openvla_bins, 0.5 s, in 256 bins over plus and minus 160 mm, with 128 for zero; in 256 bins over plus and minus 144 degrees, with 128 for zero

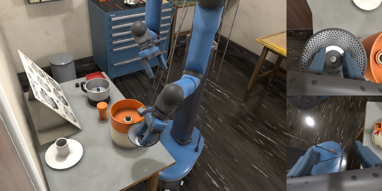R 73 -118 1163, 42 88 20, -65 45 -61, 94. L -5 164 917, -49 76 44, -30 -61 73, 41. Camera 860, 4 -77 -63

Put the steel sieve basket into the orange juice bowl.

128 128 128 128 128 128 255 104 55 134 128 130 130 92
